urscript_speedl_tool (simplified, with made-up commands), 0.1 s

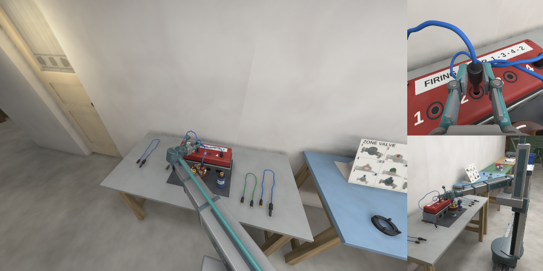R -50 659 717, 58 33 75, 79 0 -61, 22. Base. Camera 901, 0 63 78, 100 0 0

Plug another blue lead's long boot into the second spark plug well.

speedl(in_tool([-0.036, -0.001, 0.016, 0.00, 0.00, 0.00]), a=5)
rq_move(255)
set_base([0.000, 0.000, 0.00])
